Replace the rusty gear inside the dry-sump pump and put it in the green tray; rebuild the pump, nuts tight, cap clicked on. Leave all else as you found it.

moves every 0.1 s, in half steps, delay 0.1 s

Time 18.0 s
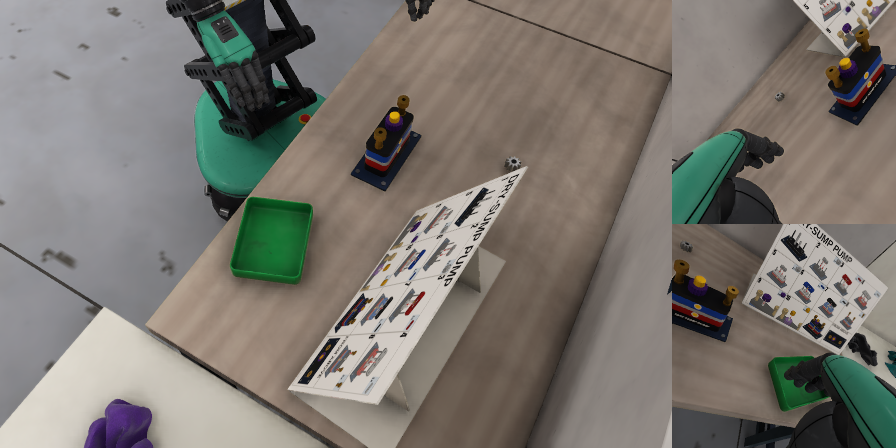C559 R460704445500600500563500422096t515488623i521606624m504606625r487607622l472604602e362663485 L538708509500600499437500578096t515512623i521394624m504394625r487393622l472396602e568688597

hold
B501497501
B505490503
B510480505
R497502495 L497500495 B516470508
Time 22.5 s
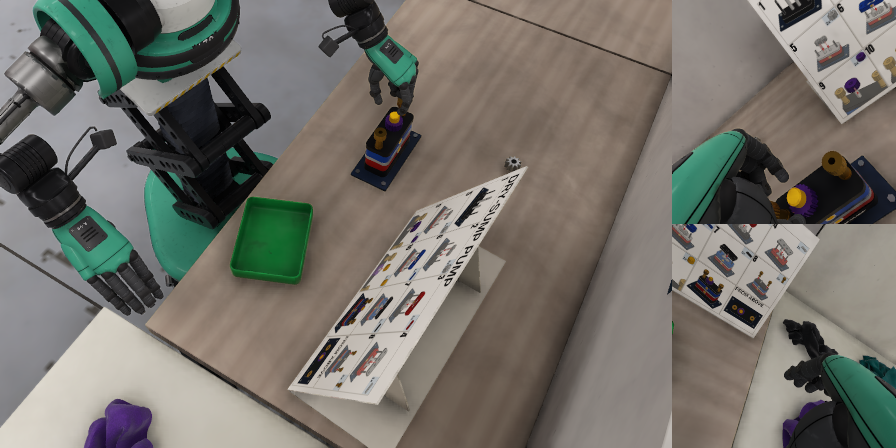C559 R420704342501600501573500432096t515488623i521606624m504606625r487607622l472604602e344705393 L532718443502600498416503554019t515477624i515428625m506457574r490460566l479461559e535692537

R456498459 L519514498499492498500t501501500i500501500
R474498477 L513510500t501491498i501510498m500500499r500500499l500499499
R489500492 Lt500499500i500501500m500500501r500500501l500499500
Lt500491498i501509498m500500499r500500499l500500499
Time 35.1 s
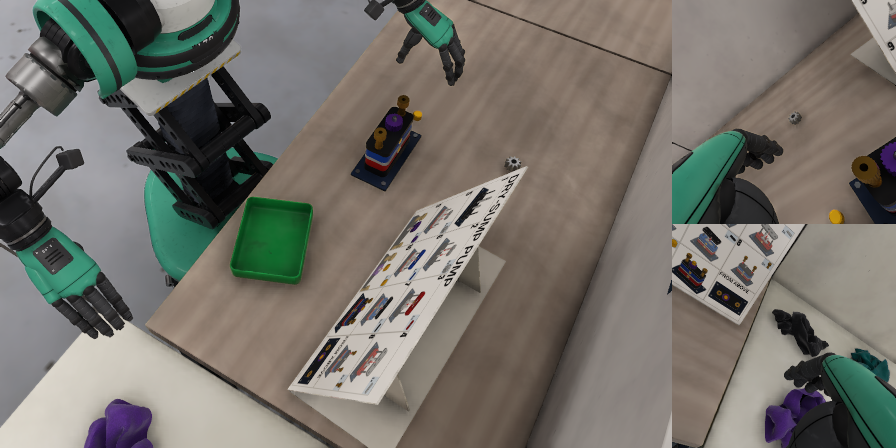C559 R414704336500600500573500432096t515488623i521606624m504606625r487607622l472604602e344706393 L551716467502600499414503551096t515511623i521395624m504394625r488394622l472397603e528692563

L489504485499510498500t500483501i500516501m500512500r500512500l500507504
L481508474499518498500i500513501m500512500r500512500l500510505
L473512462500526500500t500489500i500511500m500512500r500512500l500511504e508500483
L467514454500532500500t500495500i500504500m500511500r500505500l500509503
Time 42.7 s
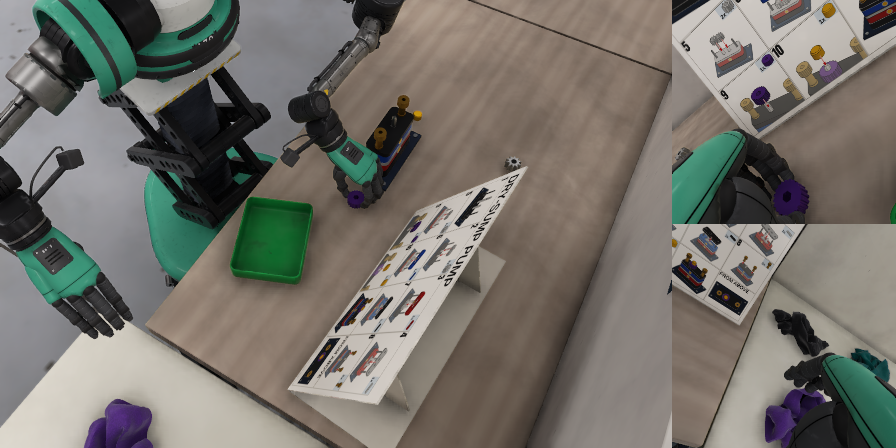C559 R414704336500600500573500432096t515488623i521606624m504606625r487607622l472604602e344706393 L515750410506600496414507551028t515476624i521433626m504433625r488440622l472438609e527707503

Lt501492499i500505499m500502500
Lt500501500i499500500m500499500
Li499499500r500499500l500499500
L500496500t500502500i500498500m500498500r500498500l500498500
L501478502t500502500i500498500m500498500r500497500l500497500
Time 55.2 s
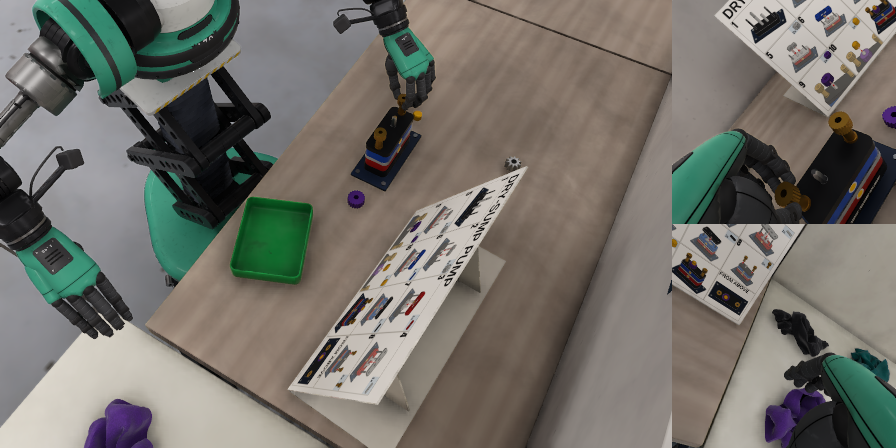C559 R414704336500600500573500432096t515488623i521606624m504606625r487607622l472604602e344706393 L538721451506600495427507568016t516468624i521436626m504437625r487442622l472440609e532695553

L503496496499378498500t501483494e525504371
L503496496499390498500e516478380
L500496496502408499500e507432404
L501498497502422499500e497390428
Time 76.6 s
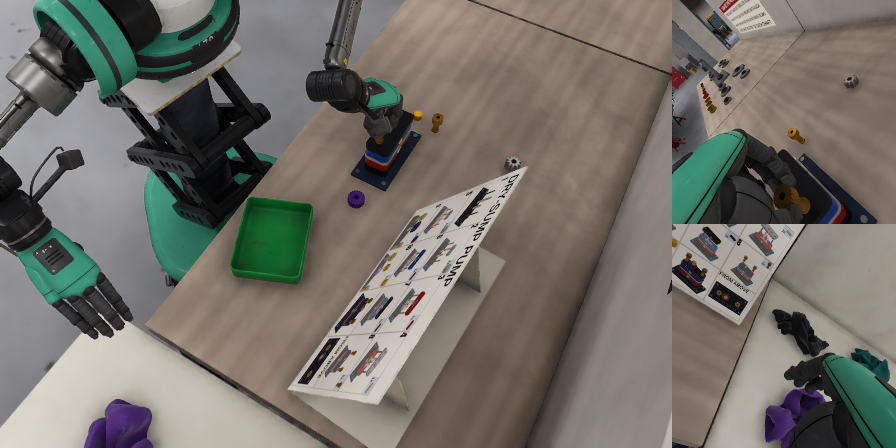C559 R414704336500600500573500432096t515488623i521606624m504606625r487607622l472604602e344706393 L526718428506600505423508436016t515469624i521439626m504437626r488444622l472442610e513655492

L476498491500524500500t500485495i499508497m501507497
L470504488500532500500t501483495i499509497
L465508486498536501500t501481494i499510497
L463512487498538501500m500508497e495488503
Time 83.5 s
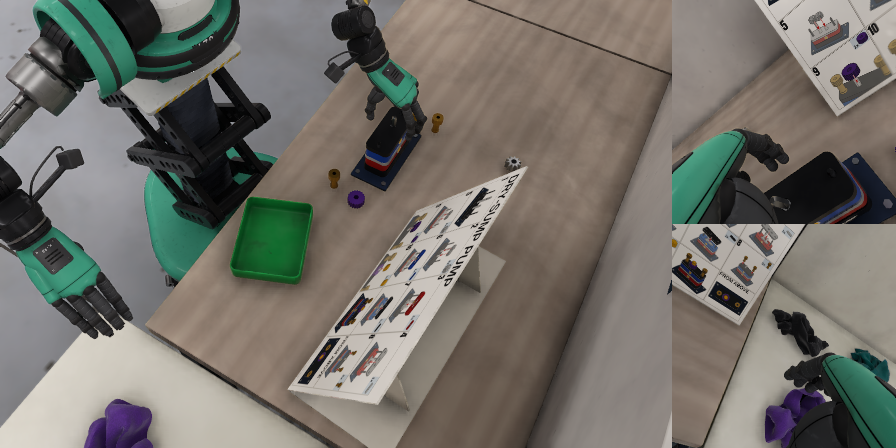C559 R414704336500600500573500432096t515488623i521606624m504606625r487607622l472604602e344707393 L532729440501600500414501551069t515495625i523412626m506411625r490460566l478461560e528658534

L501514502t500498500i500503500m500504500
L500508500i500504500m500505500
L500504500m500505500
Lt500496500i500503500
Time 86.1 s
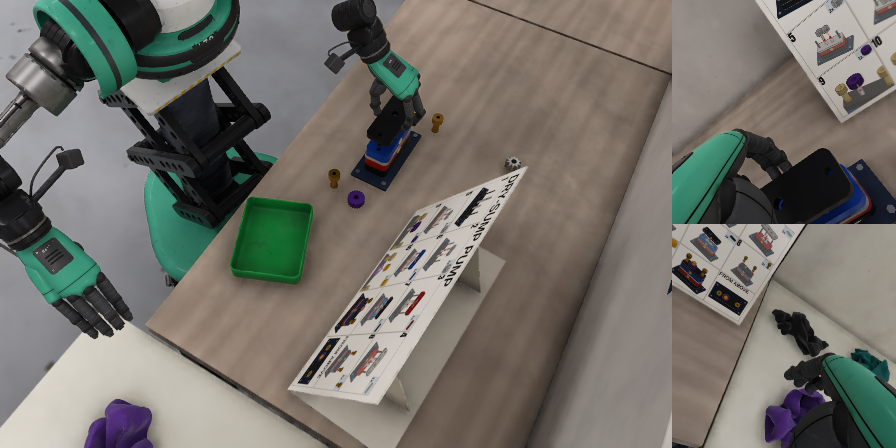C559 R414704336500600500573500432096t515488623i521606624m504606625r487607622l472604602e344706393 L533719440501600499414502551049t515485624i524422625m507422625r490460558l479460553e527655536

L541494485r500499499l500499499
L564520476
L581546470e511522468
L587562468r499499499l500499499e512526461
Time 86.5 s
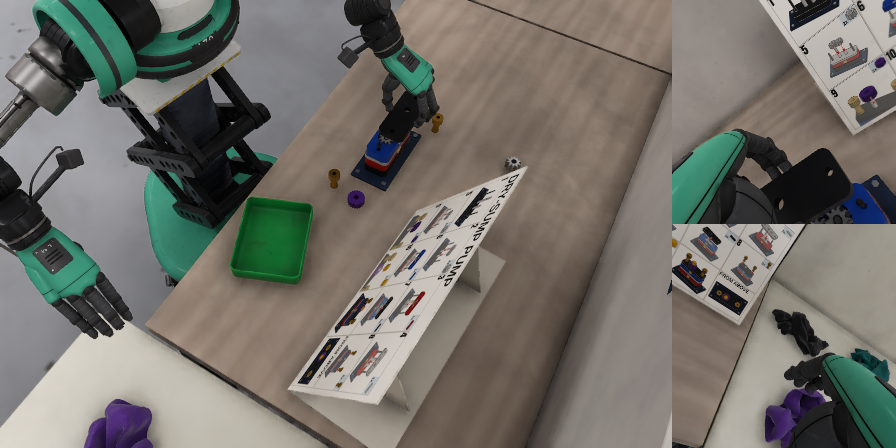C559 R414704336500600500573500432096t515488623i521606624m504606625r487607622l472604602e344707393 L542719436501600499414501551049t515485624i524422625m507422625r490459557l478459552e528657533

L583578470e517540461
L569586474e522560467
L553594481e520560466
L534594488e511548473
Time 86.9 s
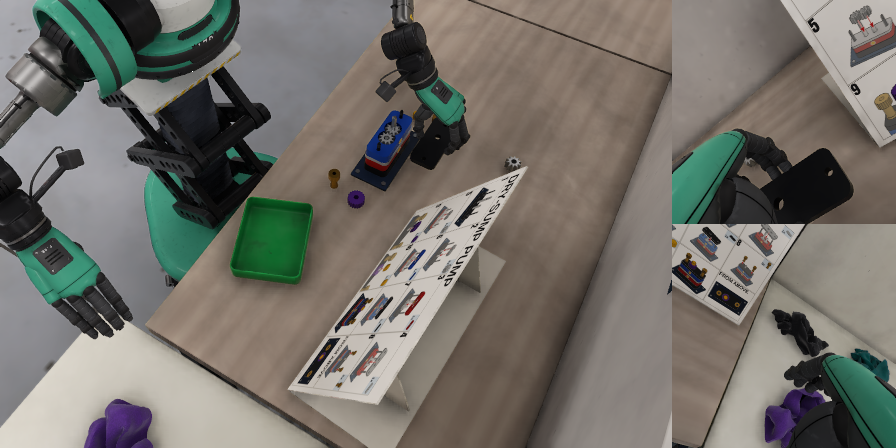C559 R414704336500600500573500432096t515488623i521606624m504606625r487607622l472604602e344707393 L558735430500600499414501551049t515485624i524422625m507422625r490458556l478458551e532667526

L517576494
L504552498
L498524501
hold
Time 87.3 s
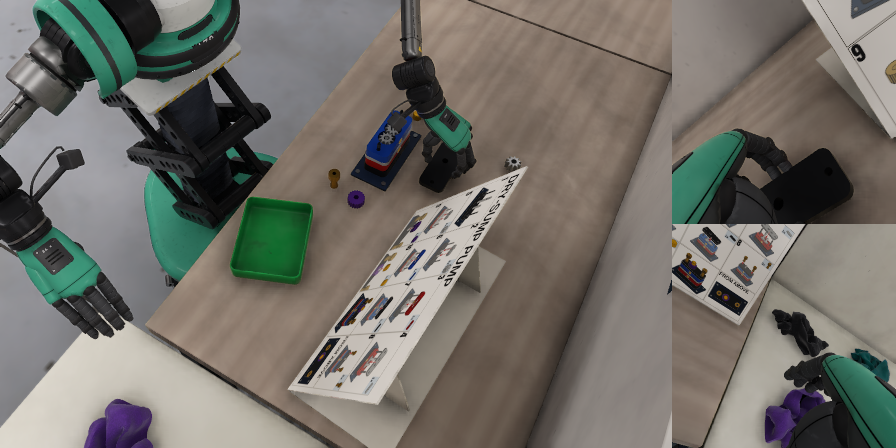C559 R414704336500600500573500432096t515488623i521606624m504606625r487607622l472604602e344706393 L561749429501600499414501551049t515485624i524422625m507422625r490458556l478458551e533672523

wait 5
L500496500t502477496r500499499
hold
hold
hold
L498500501
L498504501
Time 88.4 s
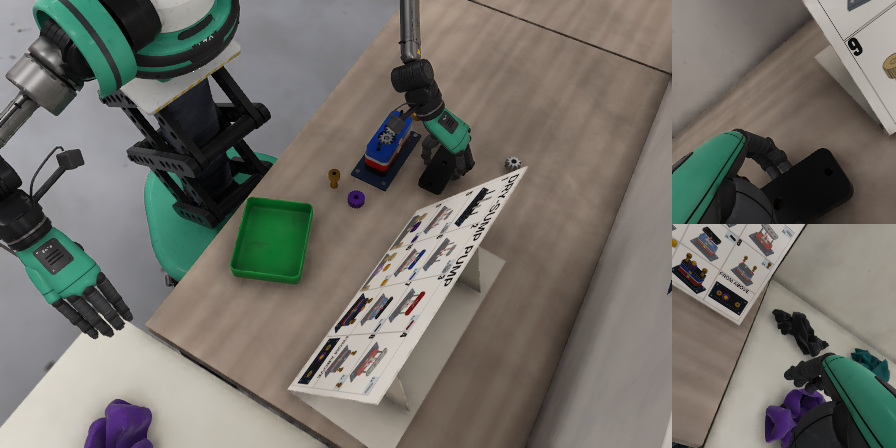C559 R414704336500600500573500432096t515488623i521606624m504606625r487607622l472604602e344706393 L561749429501600499414502551049t515485624i524422625m507422625r490457556l478458551e533672523

L498508501
L500510500
L500510500
L500498500
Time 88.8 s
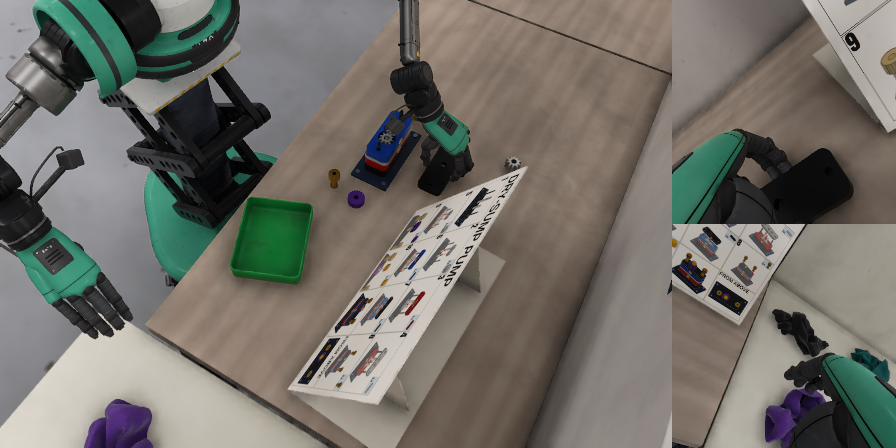C559 R414704336500600500573500432096t515488623i521606624m504606625r487607622l472604602e344706393 L561750429501600499414502551049t515486625i524422625m507422625r490457556l478458551e533673522

hold
L500498500
hold
hold
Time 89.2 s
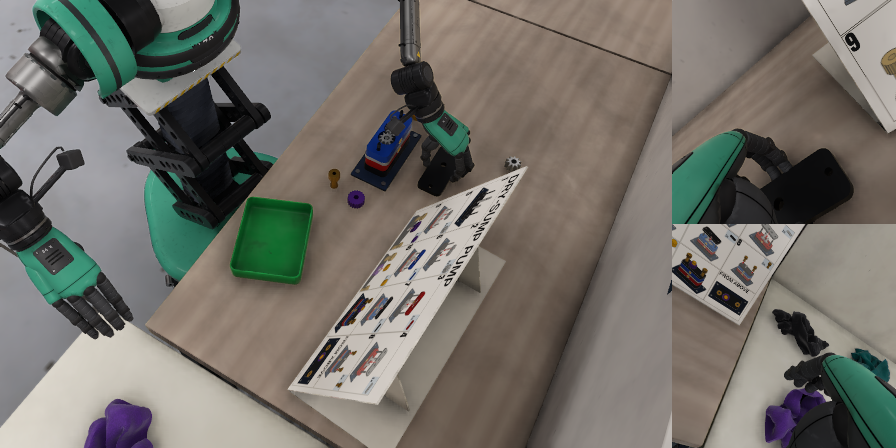C559 R414704336500600500573500432096t515488623i521606624m504606625r487607622l472604602e344706393 L561750429501600499414501551049t515486625i524422625m507422625r490457556l478458551e533673522

hold
Lt502480497i499510499m499510498
Lt501492499i500504499m500504499
Lt500501500i500499500m500499500
L500494500t500501500i500499500
L500480500t500502500i500498500m500498500
L498460501t500502500i500498500m500498500
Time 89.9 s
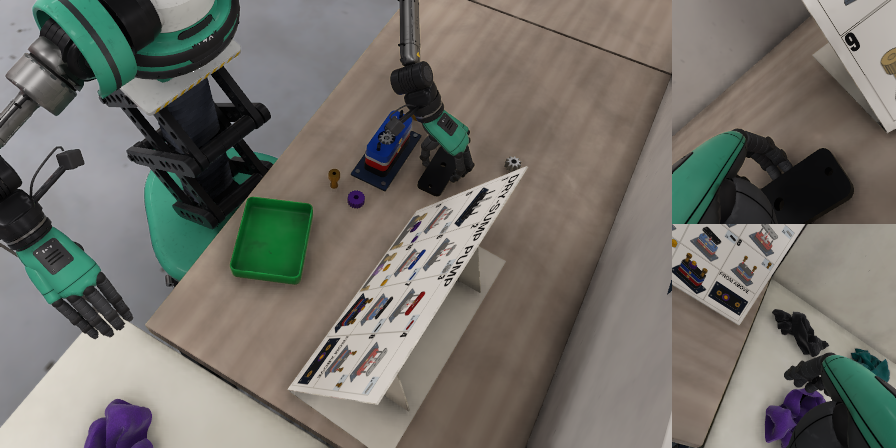C559 R414704336500600500573500432096t515488623i521606624m504606625r487607622l472604602e344706393 L561750429501600499414501551053t515488625i524420625m507420625r490457556l478458551e533673523

L496432502t500504500i500496500m500496500r500500501
Re500500500 L491414504t500509500i500491500m500490500r500501502l500500503e492464520
L480402509t500511500i500487500m500488500r500502506l501502505e489456523
L463402515i500490500m500490500r500501504l500501503
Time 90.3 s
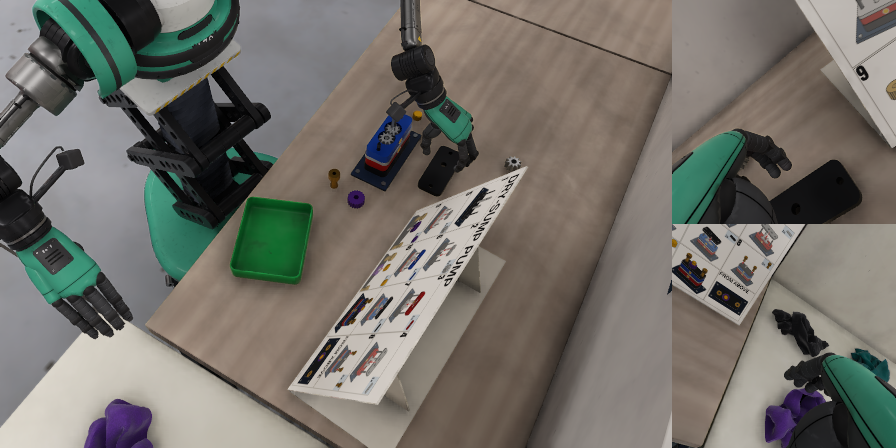C559 R414704336500600500573500432096t515488623i521606624m504606625r487607622l472604602e344706393 L560736429501600498414502551065t515494625i524414626m507413625r490458557l478458552e531666527

L444410522l501502505
L431424526r500502503
L420452531r500502504
L416480533l500500502e490480527
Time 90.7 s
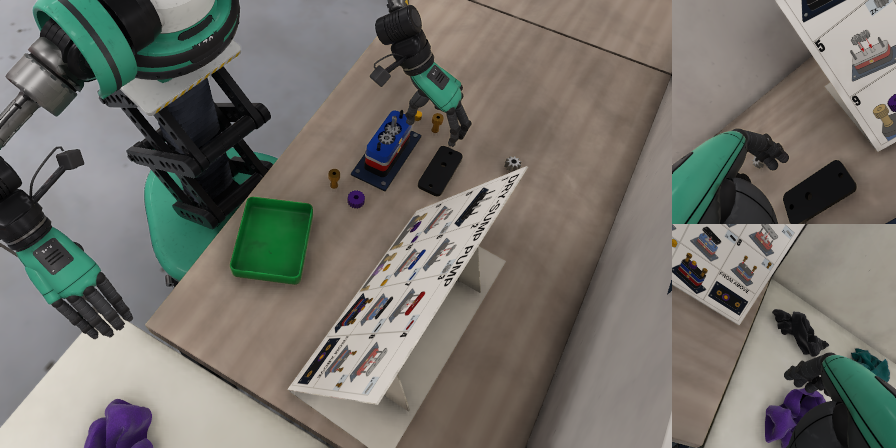C559 R414704336500600500573500432096t515488623i521606624m504606625r487607622l472604602e344706393 L548719434501600498414502551079t515500625i524406626m507406625r490460562l479461558e529661534

L423518530502500499500r500500502
L439544525
L461562516r500499501
L479562508r500499501
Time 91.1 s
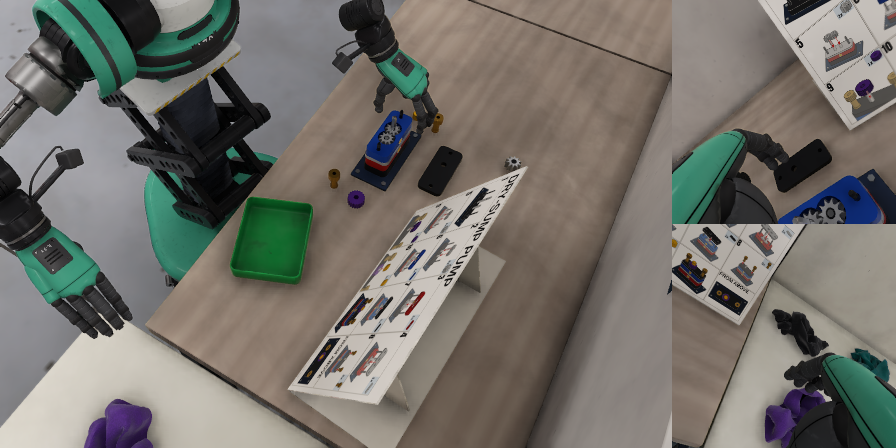C559 R414704336500600500573500432096t515488623i521606624m504606625r487607622l472604602e344706393 L534724439502600499414503551079t515501625i524406626m507406625r490461565l478461559e529661536

L493554503
L496540502e505510491
L498520501e502504495
Le499496498
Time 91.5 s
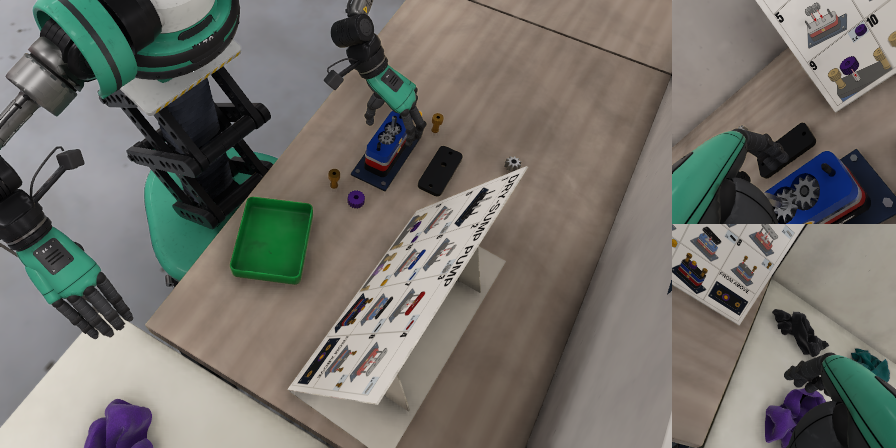C559 R414704336500600500573500432096t515488623i521606624m504606625r487607622l472604602e344706394 L533734440502600499414502551079t515501625i524406626m507406625r490460566l478461559e530663534

hold
hold
L500500500
hold
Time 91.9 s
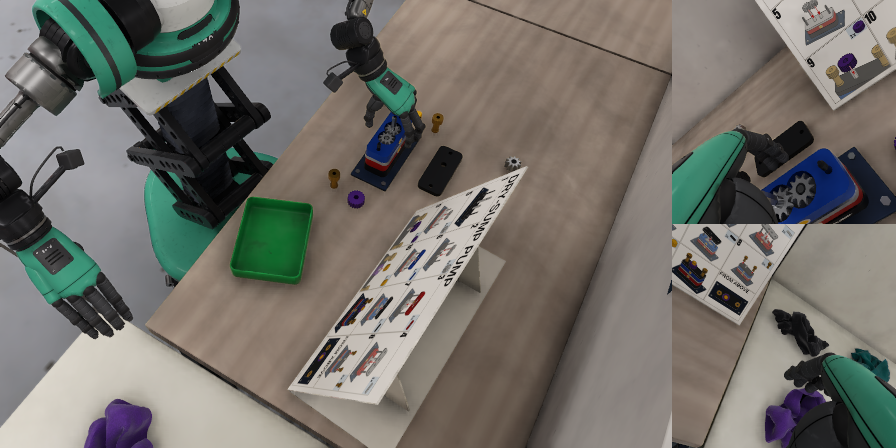C559 R414704336500600500573500432096t515488623i521606624m504606625r487607622l472604602e344706393 L533734440502600499414502551079t515501625i524406626m507406625r490460566l478461559e530663534

L500502500t500498500i500502500m500503500
L500510500t500492500i500508500m500505500
L500522500t500490500i500510500m500505500
L500524500t500496500i500504500m500505500
L500520500t500496500i500503500m500505500
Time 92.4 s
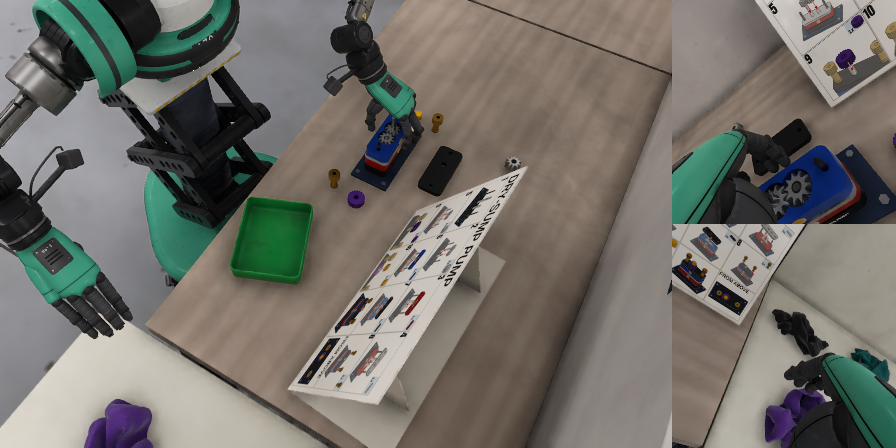C559 R414704336500600500573500432096t515488623i521606624m504606625r487607622l472604602e344706393 L533737440502600499414502551064t515492625i524415626m507411625r490460566l478461559e531664533

L500512500t499500500i500501500m500501500
L500508500t500492500i500505500m500503500r500500499l501500499
Lt501481498i499510499m500508499r500500497l501500498
Lt502472496i499514499m499513498l501500497
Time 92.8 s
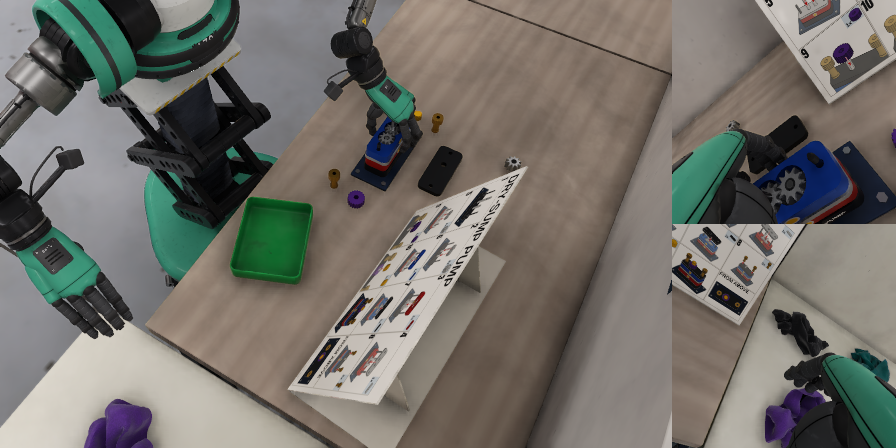C559 R414704336500600500573500432096t515488623i521606624m504606625r487607622l472604602e344706393 L533739440502600499414502551054t515486625i524419625m507416625r490460565l479461558e531665532

Lt500504500i500497500m500500501r500500502l500500501
Lt500508500i500495500m500496501
Lt500509500l500500502
Lt500501500i500501500m500501500r500500502
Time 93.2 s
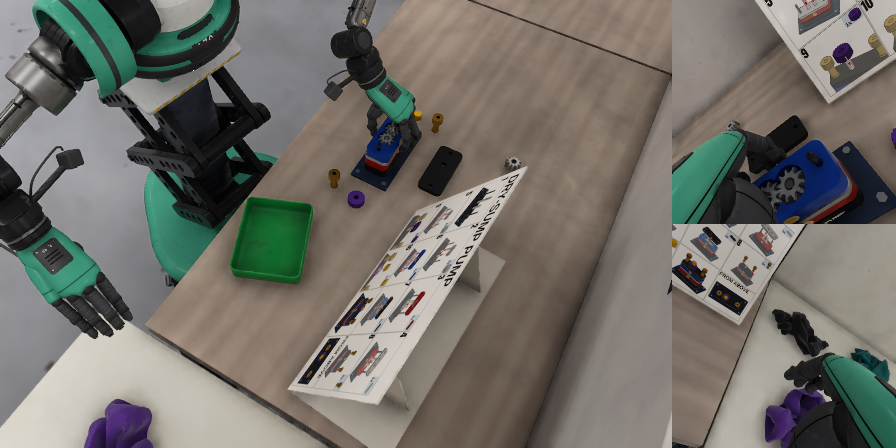C559 R414704336500600500573500432096t515488623i521606624m504606625r487607622l472604602e344706393 L533739440502600499414502551060t515490624i524416625m506416626r490460566l479461559e531665532

Lt500495500i500505500m500505500r500500501
Lr500499500
Lt500495500i500505500m500505500r500500499
L498500501500498500500t500496500i501500500m500500499
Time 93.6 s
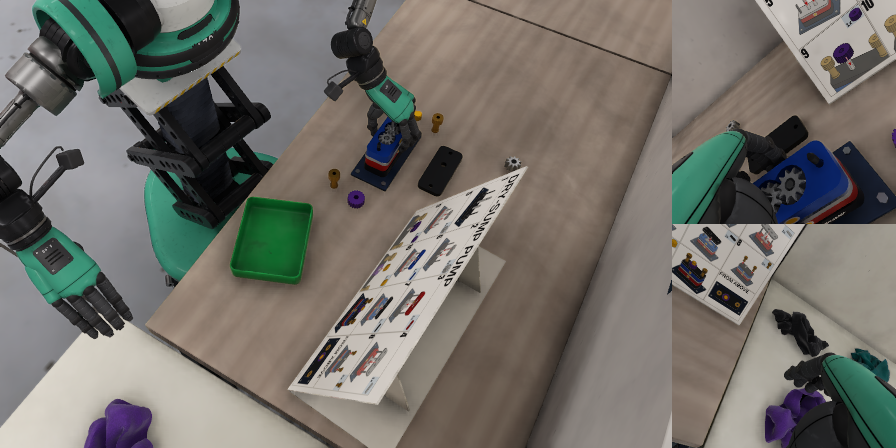C559 R414704336500600500573500432096t515488623i521606624m504606625r487607622l472604602e344706393 L533739440502600499414502551052t515487625i524420625m506420626r490460566l479461559e531665532

Lt500492499i500504500m500504499
Lt501480497i499509499m500510498r500500497l500500498
L500500500t502470493i498516498m499516496
Lt502470493m499516496r500500497l501500497
Lt503468492i499517497m499518495r500500497
Li499517497r500500497l501499498
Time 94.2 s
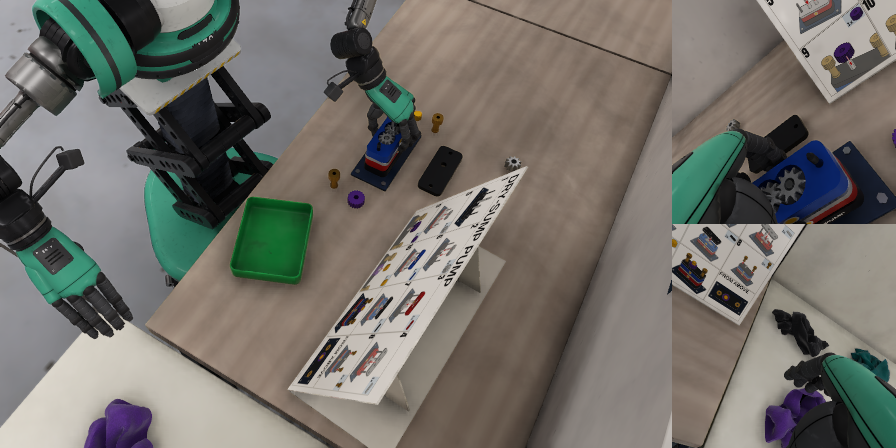C559 R414704336500600500573500432096t515488623i521606624m504606625r487607622l472604602e344706393 L533739440502600499414502550048t515484624i524421625m506421625r490460562l479460556e531665532

Lr500500497l500500498
L500494500r500500497l500500498
L500476500
L500456500r500499497l500499498
L500438500e492478515
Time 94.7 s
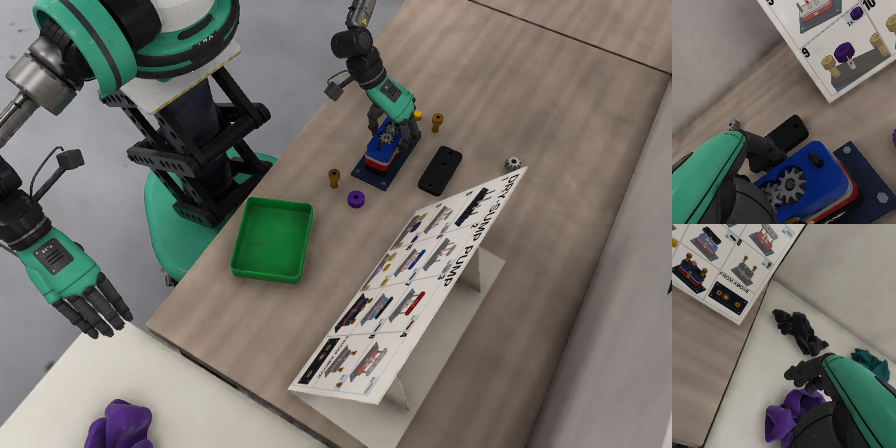C559 R414704336500600500573500432096t515488623i521606624m504606625r487607622l472604602e344706393 L533737440502600499414502550048t515485625i524422625m506422625r490460559l479460554e531664533

L500428500e489472514
L500422500m500516496r499499498l500499498e487470515
L502424499
L506438499
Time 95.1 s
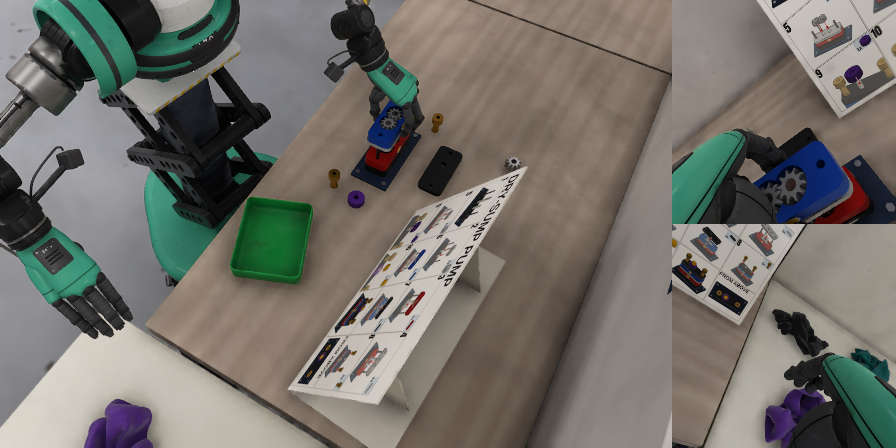C559 R414704336500600500573500432096t515488623i521606624m504606625r487607622l472604602e344706393 L533723440502600499414502550048t516485625i524422625m506422625r490459557l478459552e529659536

L516454492r500498499
L538484486
L560510476500502500500
L581536470e509518478
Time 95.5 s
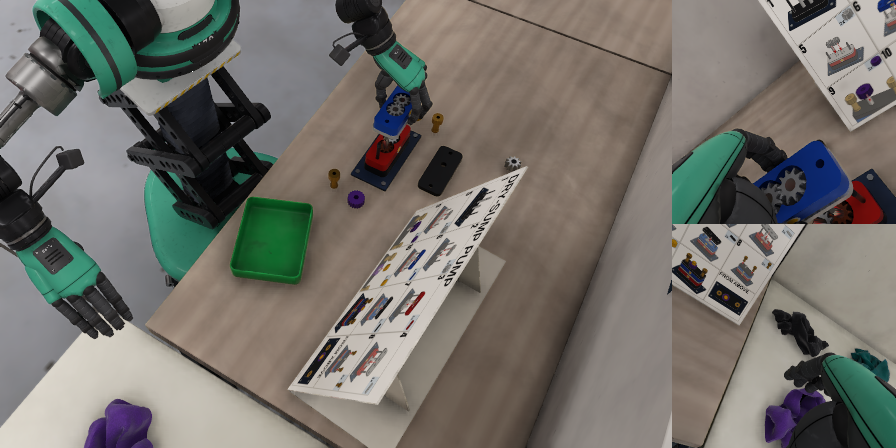C559 R414704336500600500573500432096t515488623i521606624m504606625r487607622l472604602e344706393 L538717438502600499414502550048t515485625i524422625m506422625r490457556l478458551e529659535

L588552467e511526468
L583570470e512528464
L571582473e512534459
L552588480
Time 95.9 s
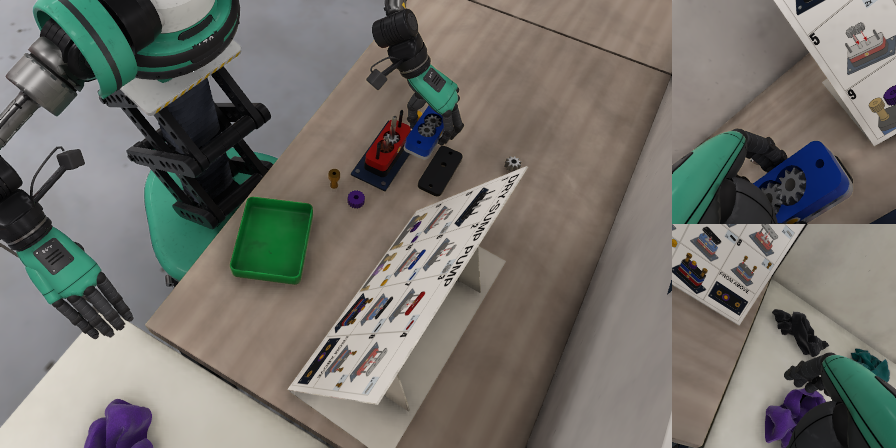C559 R414704336500600500573500432096t515488623i521606624m504606625r487607622l472604602e344706394 L555729431501600500414501551048t516485625i524422625m507422625r490457556l478458551e531665528

L534590488
L515574495
L504548498
L498520501498500501500
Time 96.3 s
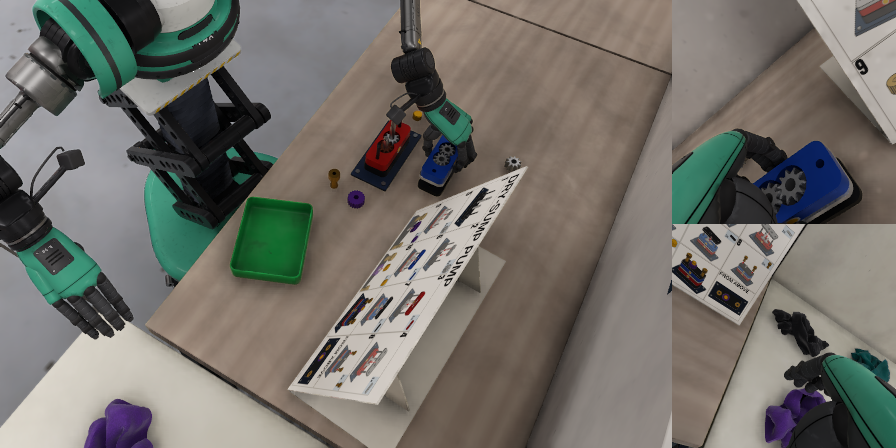C559 R414704336500600500573500432096t515488623i521606624m504606625r487607622l472604602e344706393 L561745429501600499414502551048t516485625i524422625m507422625r490457556l478458551e533672524

L498504501
hold
hold
L498498501
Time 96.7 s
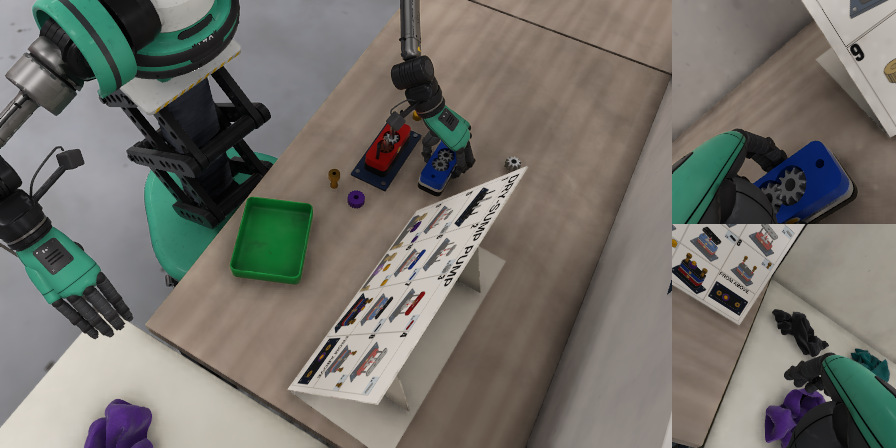C559 R414704336500600500573500432096t515488623i521606624m504606625r487607622l472604602e344706394 L561747429501600499414501551048t515485625i524422625m507422625r490457556l478458551e533672524

L498502501
L498506501
L498508501
L498508501
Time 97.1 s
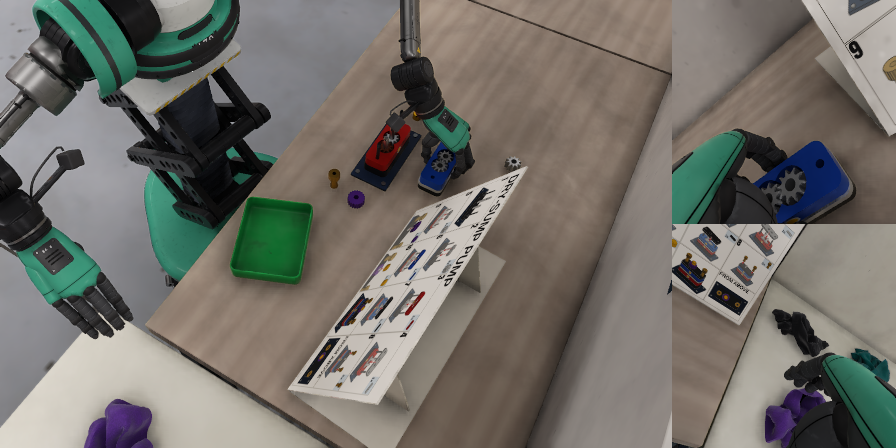C559 R414704336500600500573500432096t515488623i521606624m504606625r487607622l472604602e344706393 L561748429501600499414502551048t515485625i524422625m507422625r490457556l478458551e533673523

L498512501502500499500e499500494
L500496500500500500500
hold
hold
